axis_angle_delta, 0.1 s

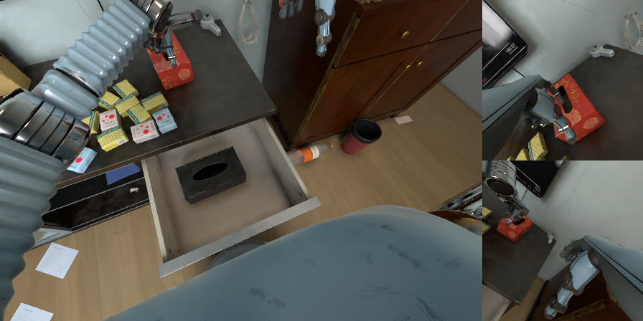R 522 -292 855, 0 0 -100, 100 0 0, 108, tips 16 23 126, 25 155 127, 7 155 127, -11 156 122, -28 156 103. L 790 -30 692, -9 -1 -100, -99 -7 9, 43, tips 16 -43 127, 16 -135 127, 7 -69 82, -9 -63 71, -20 -60 62. Camera 201 -24 1088, 39 -16 -91, -39 -92 0

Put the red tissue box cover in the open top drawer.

right position: 0.0 0.0 0.1; rotation: -0.44 -0.90 0.03 0.1
left position: 0.1 -0.1 -0.9; gripper: 3.8; thumb: 0.0 -0.1 0.0; index: 0.0 0.2 0.0; middle: 0.1 0.0 0.0; ring: 0.0 0.1 -0.1; little: 0.1 0.0 0.0
